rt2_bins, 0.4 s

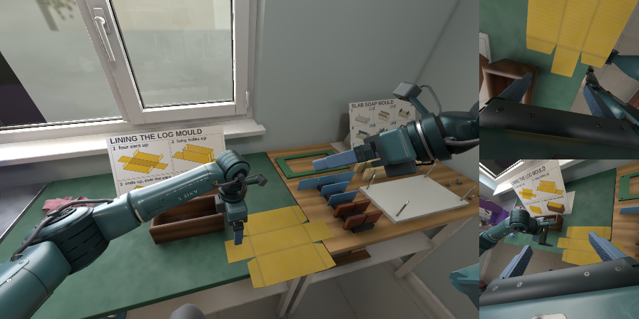R 358 -277 1187, 58 49 -65, 36 -87 -33, 110. L 434 -80 945, 0 1 -100, -100 -2 0, 100. Base. Camera 114 -21 1412, 78 -19 -59, -24 -97 0

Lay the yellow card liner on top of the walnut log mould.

0 128 128 128 128 128 128 0 119 128 93 128 128 125 32 128 128 128
